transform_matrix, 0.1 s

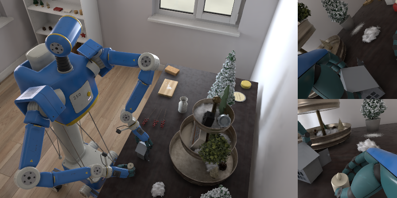R 481 -100 33, 1 77 -64, 100 -1 1, 29, tips 15 24 124, 21 70 125, 4 67 125. L 498 33 87, 10 0 -99, -99 7 -10, 46, tips 15 -17 124, 21 -77 125, 4 -78 125. Base. Camera 947 -715 1349, -34 62 -71, 87 49 0
right matrix: 0.000 1.000 0.013 0.481 0.643 -0.010 0.766 -0.100 0.766 0.008 -0.643 0.033; gripper: 0.029; thumb: 0.015 0.024 0.124; index: 0.021 0.070 0.125; middle: 0.004 0.067 0.125
left matrix: -0.069 -0.992 0.104 0.498 -0.998 0.069 -0.003 0.033 -0.004 -0.104 -0.995 0.087; gripper: 0.046; thumb: 0.015 -0.017 0.124; index: 0.021 -0.077 0.125; middle: 0.004 -0.078 0.125
base: 0.000 0.000 0.000

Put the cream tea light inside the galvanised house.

right matrix: -0.006 1.000 0.018 0.480 0.599 -0.011 0.801 -0.100 0.801 0.016 -0.599 0.035; gripper: 0.014; thumb: 0.016 0.039 0.121; index: 0.020 0.061 0.123; middle: 0.004 0.062 0.123
left matrix: -0.349 -0.932 0.101 0.498 -0.937 0.347 -0.040 0.034 0.002 -0.109 -0.994 0.088; gripper: 0.031; thumb: 0.016 -0.031 0.122; index: 0.021 -0.067 0.124; middle: 0.004 -0.071 0.124
